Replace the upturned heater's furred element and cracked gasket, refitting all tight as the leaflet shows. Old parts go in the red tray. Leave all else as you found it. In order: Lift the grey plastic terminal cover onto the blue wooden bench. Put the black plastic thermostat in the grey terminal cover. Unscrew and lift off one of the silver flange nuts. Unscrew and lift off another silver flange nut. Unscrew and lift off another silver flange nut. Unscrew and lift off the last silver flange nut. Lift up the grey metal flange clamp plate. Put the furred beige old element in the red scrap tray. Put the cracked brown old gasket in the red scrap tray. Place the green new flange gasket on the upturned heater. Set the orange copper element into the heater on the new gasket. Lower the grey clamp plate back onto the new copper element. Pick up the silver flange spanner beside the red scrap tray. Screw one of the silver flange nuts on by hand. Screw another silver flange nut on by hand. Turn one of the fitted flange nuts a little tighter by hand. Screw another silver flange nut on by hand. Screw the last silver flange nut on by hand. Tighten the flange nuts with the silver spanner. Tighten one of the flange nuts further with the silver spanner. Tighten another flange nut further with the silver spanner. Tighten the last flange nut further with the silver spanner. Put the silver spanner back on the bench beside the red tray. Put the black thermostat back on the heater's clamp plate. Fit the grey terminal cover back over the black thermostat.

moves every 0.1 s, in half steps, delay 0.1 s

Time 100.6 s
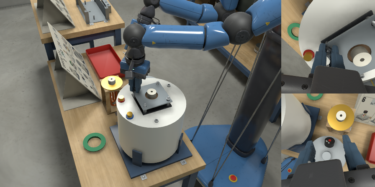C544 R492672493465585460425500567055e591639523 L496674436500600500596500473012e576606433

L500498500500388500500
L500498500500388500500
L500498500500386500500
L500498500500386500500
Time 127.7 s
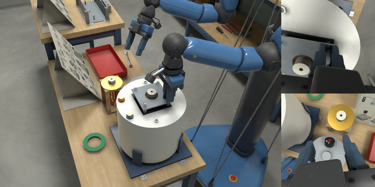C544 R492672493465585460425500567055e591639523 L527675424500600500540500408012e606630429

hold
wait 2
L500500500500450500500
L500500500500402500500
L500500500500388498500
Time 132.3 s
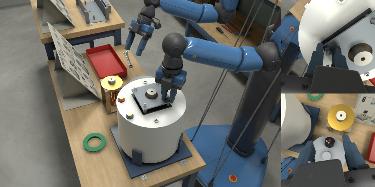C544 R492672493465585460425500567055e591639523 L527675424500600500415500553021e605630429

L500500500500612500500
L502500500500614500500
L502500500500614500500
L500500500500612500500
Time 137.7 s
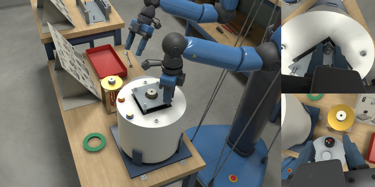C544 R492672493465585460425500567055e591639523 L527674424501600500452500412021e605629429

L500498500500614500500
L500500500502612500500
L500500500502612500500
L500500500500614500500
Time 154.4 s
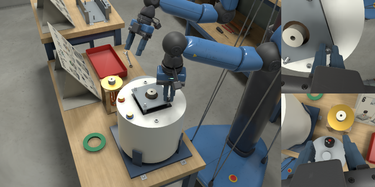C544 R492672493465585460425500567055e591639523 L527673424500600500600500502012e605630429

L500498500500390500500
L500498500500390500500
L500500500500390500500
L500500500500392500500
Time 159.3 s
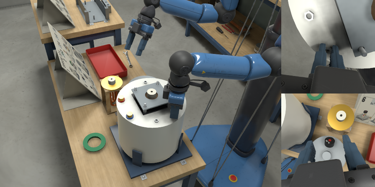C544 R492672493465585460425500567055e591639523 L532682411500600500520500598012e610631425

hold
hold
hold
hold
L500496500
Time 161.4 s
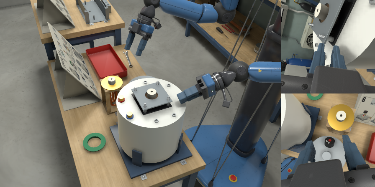C544 R492672493465585460425500567055e591639523 L536675425410536477528590534016e667636429

L492500512478506520500
L494498510478504518500
L494498510478502518500
L492498508478502520500
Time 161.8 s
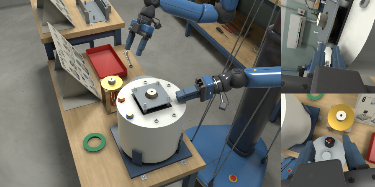C544 R492672493465585460425500567055e591639523 L535675428405519477515597517016e665637428

L494496510478504520500
L492496512478504518500
L484500514486502512500
L480504512
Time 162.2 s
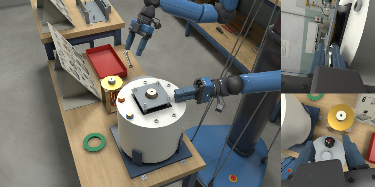C544 R492672493465585460425500567055e591639523 L533675430403502477501600501016e661638428

L486502506
hold
L500500500
hold
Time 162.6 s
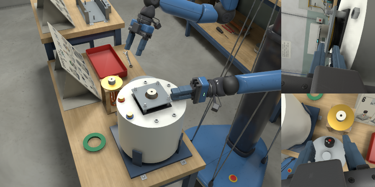C544 R492672493465585460425500567055e591639523 L530676432403500477500600500016e657638429

L498500500
L482500496
L470500493
L476500495
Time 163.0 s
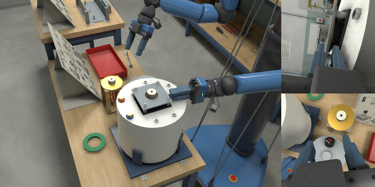C544 R492672493465585460425500567055e591639523 L528676431403500477500600501016e655638429

L490500496498500500500
hold
hold
L502498502500500500484
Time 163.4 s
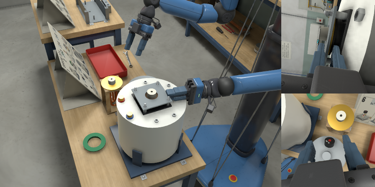C544 R492672493465585460425500567055e591639523 L525676430403500478500600500016e653639430

hold
hold
hold
hold
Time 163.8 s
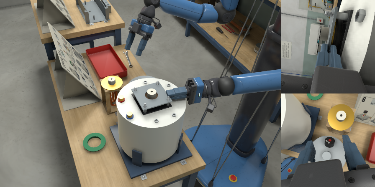C544 R492672493465585460425500567055e591639523 L526675431403500477500600500005e653639430

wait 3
R517492460492494504500 L500482500
R534486419482488510500 L500464498
R546482403478486512500 L500452498
R550480397478486512500 L502452494
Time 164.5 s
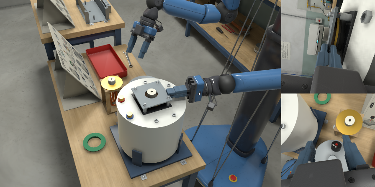C544 R496671484464581453422501563055e595639524 L526673430403502477502600500005e655639429

R550480395476486515500 L506458480500494504500
R546478395474486517500 L511464460502490500500
R546478397476486517500 L519460432502482498500
R548480397476486517500 L524454409502476496500
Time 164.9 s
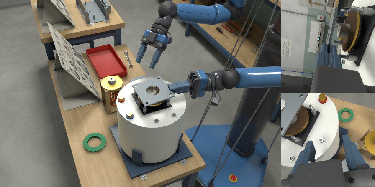C544 R506667461461567437416502554055e602638528 L527664425404503474503600501005e659638429

R544482405478488516500 L528452399500474498500
R538484419480490514500 L532450395500472500500
R525488453 L532448395498472502500
R510494486496498502500 L530448397496472504500
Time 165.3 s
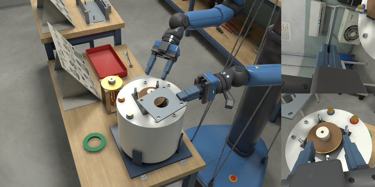C544 R515663441460552424411500546055e603637533 L533655403411507456506600503005e664637432

L530448397496472506500
L530448397496474506500
L528450401494476506500
R500500500 L524454415494478508500
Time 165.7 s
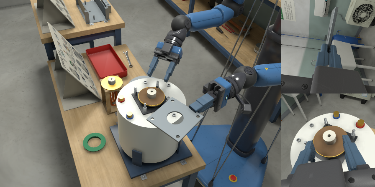C544 R517662439461550423411500546055e602637534 L540644380421505438504600503005e664637436

L515470450496486506500
L506488484
hold
L500496504498500504500
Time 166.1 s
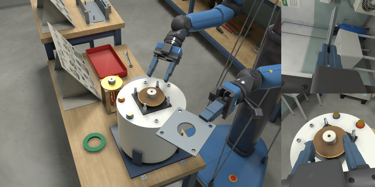C544 R516662439461550423411500545055e602637533 L543639368428502430501600501005e661638437

L500494502
hold
R498502496500500500494
R487518474 L500496500496500502500
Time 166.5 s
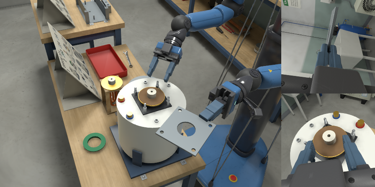C544 R516662439461550423411500545055e602637533 L543639369428501430501600501005e661638437

R477536454
R473544449
R477540454
R487524472
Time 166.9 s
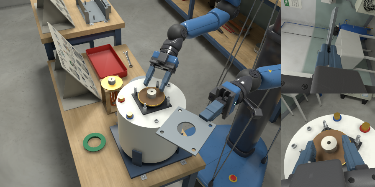C544 R512669430461550423411500545049e595639528 L543639369428500430501600500005e661638437

R496508490
hold
hold
R502500502500500500460
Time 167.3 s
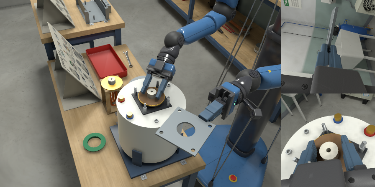C544 R510673426461550423411500546049e592639526 L543639368428500430501600500005e661638437

R500500502500500500460
R500500500500500500460
R500498500500500500460
hold
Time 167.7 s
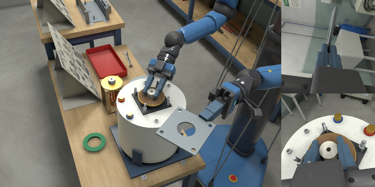C544 R510673427461550423411500546034e592639526 L543639369428500430501600500005e661638437

hold
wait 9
R502460502
R502422502
R500404500
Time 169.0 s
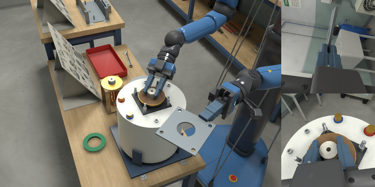C544 R510670427461551423411500545033e592639526 L543639368428500430501600500005e661638437

R502402500
R502402500
R500404500
R500408500
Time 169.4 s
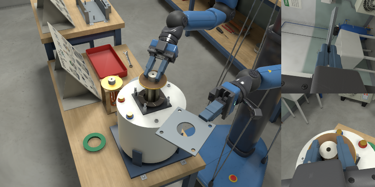C544 R510650427461551423411500546033e591639524 L543639368428500430501600500005e661638437

R498414502
R494440510
R491474524502498504500
R477504557520492510500
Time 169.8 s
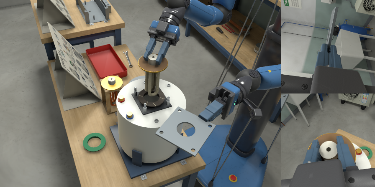C544 R510633428461551423411500545033e586639521 L543639368428500430501600500005e661638437

R464524589538486515500
R456532605546484515500
R452538611546482515500
R451538615546480513500
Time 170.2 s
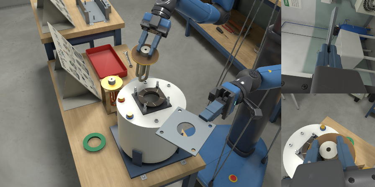C544 R503638445462565434408482535033e584639520 L543639369428500430501600500005e661638437

R453538617548480511500
R453538617548478511500
R453538617546476509500
R453536619546476507500
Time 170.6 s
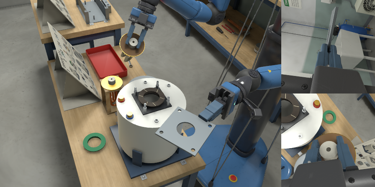C544 R492647470465582455407465509033e578638519 L543639368428500430501600500005e661638437

R453536619548476505500
R453534619548474503500
R453534619546472501500
R453534619546472497500
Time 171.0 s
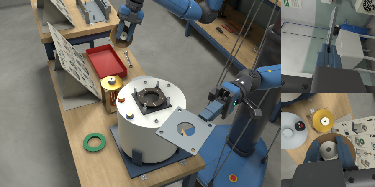C544 R481656496469593479409464479033e570637520 L543639369428500430501600500005e661638437

R453532619546472495500
R455530619546472495500
R455530619546472493500
R456526611542474491500
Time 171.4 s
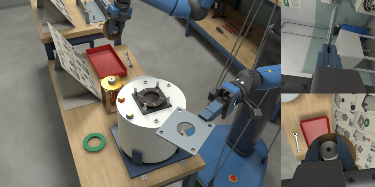C544 R470665522475597504416480449033e561635522 L543639369428500430501600500005e661638437

R464520595536478493500
R479510556524486497500
R494498518
R500492502
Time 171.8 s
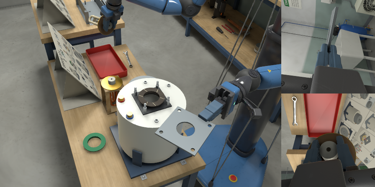C544 R462671541479595523425499434033e553632524 L543639369428500430501600500005e661638437

hold
hold
R500500500 L502500500
R500510500e500514500 L502510500e500514500
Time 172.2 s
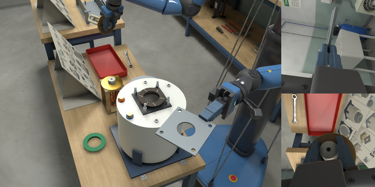C544 R462670541478594524425500434033e553632524 L543639368428500430501600500005e661638437

R502522502e500528500 L502520500e500528500
R502530500e500538500 L502530500e500538500
R502536500e500540500 L502536500e500540500
R502544500e502542500 L502546500e500540500
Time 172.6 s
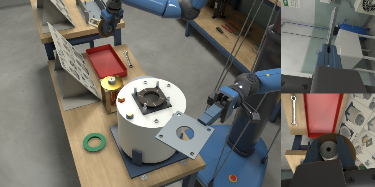C544 R462676542478595524425500434033e553637524 L543644369428500430501600500005e661643437

R502542500e502540500 L502544500e500540500
R502540500e502540500 L502540500e500540500
R502534500502500502500e500540500 L502534500e500540500
R502532502e500540500 L502532500e500540500
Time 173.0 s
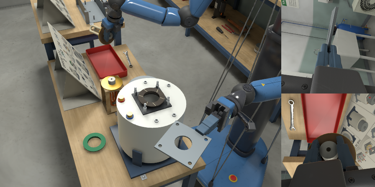C544 R462687541478595524425500434033e554646524 L543655369428500430501600500005e661652437

R502534500e500540500 L502534500e500540500
R502534500e500540500 L502534500e500540500
R502534500e500540500 L502534500e500540500
R502536502e500540500 L502536500e500540500
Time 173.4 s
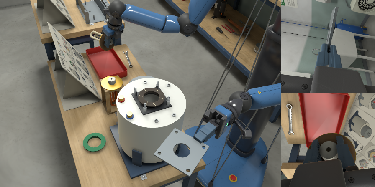C544 R462695541478594525425500434033e554655524 L543664369428500430501600500005e661661437

R502536500e500540500 L502534500e500540500
R502534500e500540500 L502534500e500540500
R500534500e500540500 L502536500e500540500
R502536500e500540500 L502536500e500540500
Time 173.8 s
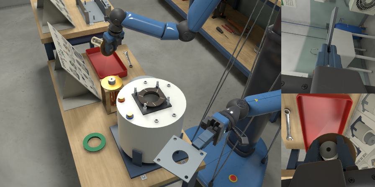C544 R462705542478594525425500434033e554664524 L543673369428500430501600500005e661670437

R502534500e500540500 L502534500e500540500
R502532500e500540500 L502532500e500540500
R500532502e500540500 L502532500e500540500
R502534502e500540500 L502534500e500540500
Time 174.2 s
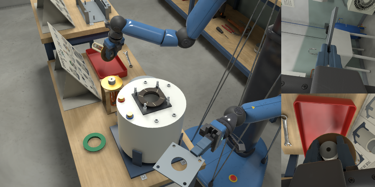C544 R462713541478594525425500434033e554673524 L543682369428500430501600500005e661679437

R502536500e500540500 L502534500e500540500
R502534500e500540500 L502534500e500540500
R502528500e498540500 L502528500e500540500
R500518500e498534500 L502518500e500536500
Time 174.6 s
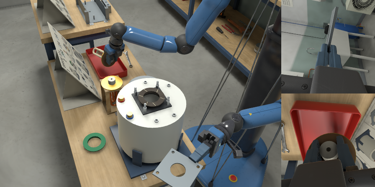C544 R462722542478594525425500434033e554682524 L543690369428500430501600500005e661688437

R500506500e498520500 L502508500e500520500
R502498500
hold
hold
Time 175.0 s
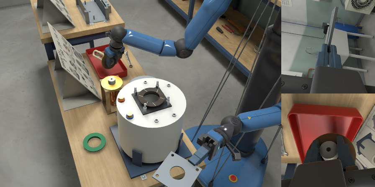C544 R462725542478594525425500434033e553687524 L543694369428500430501600500005e661693437

hold
R506520504502496502500
R510544508502492502500
R510548506502492502500
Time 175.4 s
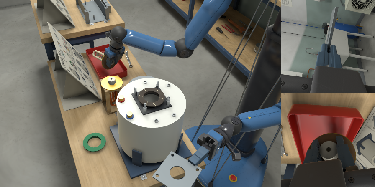C544 R462727542477594525426500433033e554687524 L543694369428500430501600500005e661692437

R506538502502494502500
R502520500
R502504500
hold
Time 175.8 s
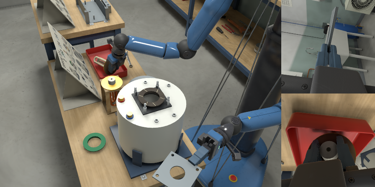C544 R464736543476594524429500429033e557688524 L543694369428500430501600500005e661693437

hold
R502498500
R502502500
R500504500
R500502502
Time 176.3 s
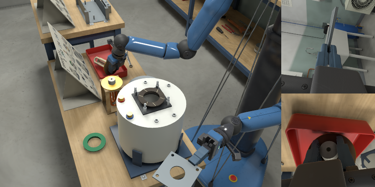C544 R464737542476594524429500430033e557688524 L543694369428500430501600500005e661693437

R502504502
R502508500 L500494500
R502496500 L500498502
hold
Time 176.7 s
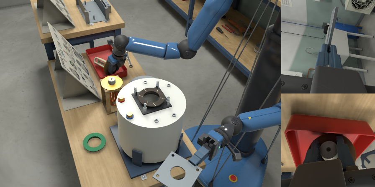C544 R464738542476594525429500430033e558688524 L543693368428500430501600500005e661692437

R498496502
hold
hold
hold
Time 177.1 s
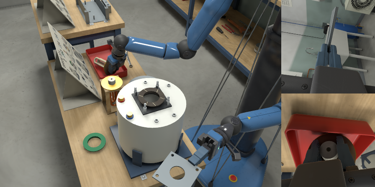C544 R464738543476594524429500430033e557688524 L543694369428500430501600500005e661693437

R500500502500500500515
hold
hold
hold
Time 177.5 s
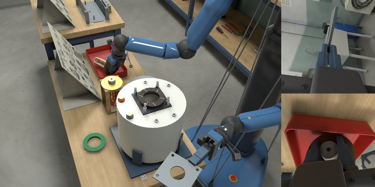C544 R464738543477594524429500429033e557688524 L543694369428500430501600500005e661692437

R502500500
hold
R504488498
R510464492
